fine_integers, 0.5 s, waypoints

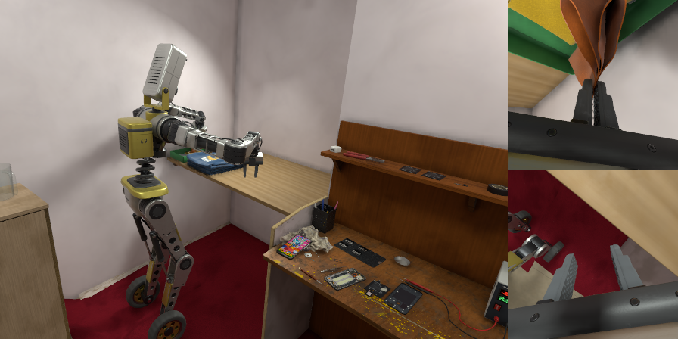R 403 -296 970, 12 17 -98, 83 -55 1, 44. L 588 574 975, 22 55 -81, -64 70 30, 4. Base. Camera -532 -1419 1492, 62 72 -32, 77 -63 6
40292,-29595,96966,-26743,-14372,-2825,4443,58828,57406,97538,-8533,25154,6589,429,0,0,0

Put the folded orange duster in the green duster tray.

40306,-29606,96941,-26738,-14370,-2825,4443,60655,56208,93869,-9641,25079,6451,342,13,0,0
